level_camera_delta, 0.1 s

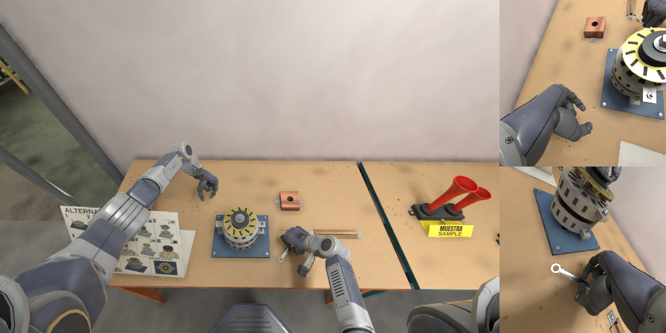R 160 815 263, -1 100 1, -67 -1 74, 0, tips 18 35 107, 20 55 107, 7 45 63, -10 43 56, -22 42 51. L -179 726 441, -15 88 -44, -75 -39 -53, 14, tips 15 -26 124, 15 -68 125, 7 -43 74, -10 -41 66, -22 -39 59. Base. Head 0 50. Camera 838, 0 77 64, 100 0 0

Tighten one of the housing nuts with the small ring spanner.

R495479493499499499499t500506496i500497499m500500501r500500500l501500500 L500500500500500500499t500500501i500501500m499500500r500500500l501501500 B500500500
